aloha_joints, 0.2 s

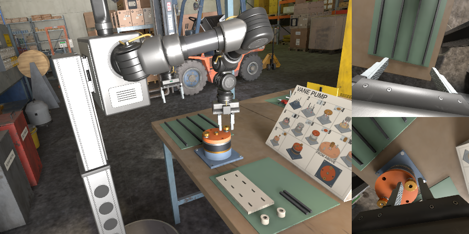R joints 102 28 -125 118 -59 -4 -64, 446 -221 124, 0 0 -100, 86 -50 0, 40. L joints 97 50 -113 122 -60 1 64, 428 264 148, -2 -25 -97, -100 9 0, 110. Torso joints 833. Base. Camera -148 -1005 575, 39 85 -37, 89 -45 -11
[1.698, 0.880, -1.971, 2.132, -1.045, 0.015, 1.119, 1.00, 1.785, 0.494, -2.187, 2.061, -1.033, -0.062, -1.122, 0.37, 0.833, 0.000, 0.000, 0.000]

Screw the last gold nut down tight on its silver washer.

[1.697, 0.879, -1.971, 2.131, -1.044, 0.013, 1.118, 1.00, 1.776, 0.500, -2.170, 2.061, -1.049, -0.065, -1.648, 0.37, 0.834, 0.000, 0.000, 0.000]
